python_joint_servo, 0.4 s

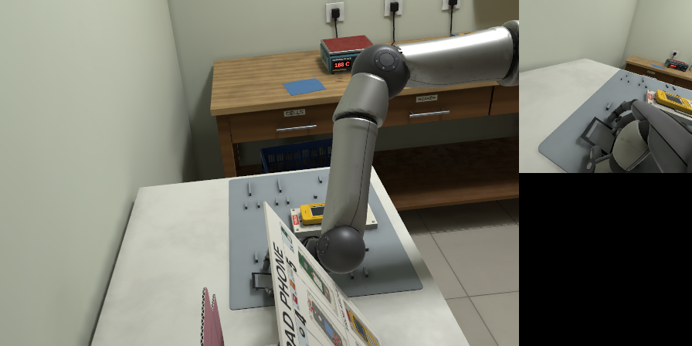R joints 94 12 45 79 64 82 10, 587 -141 828, 59 -10 -80, -17 -99 0, 29, tips 13 11 90, 13 68 91, 6 37 62, -8 34 56. Torso joints 779. Base. Camera 696 491 1418, -16 -85 -50, -97 24 -9
arm.servo_j([1.647, 0.218, 0.779, 1.377, 1.110, 1.425, 0.181])
arm.gripper.move(0.029)
arm.move_thumb(0.013, 0.011, 0.090)
arm.move_index(0.013, 0.068, 0.091)
arm.move_middle(0.006, 0.037, 0.062)
arm.move_ring(-0.008, 0.034, 0.056)
torso.move(0.779)
base.move(0.000, 0.000, 0.000)

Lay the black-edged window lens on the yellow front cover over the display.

arm.servo_j([1.643, 0.216, 0.777, 1.371, 1.107, 1.420, 0.182])
arm.gripper.move(0.024)
arm.move_thumb(0.014, 0.016, 0.090)
arm.move_index(0.014, 0.063, 0.091)
arm.move_ring(-0.008, 0.034, 0.055)
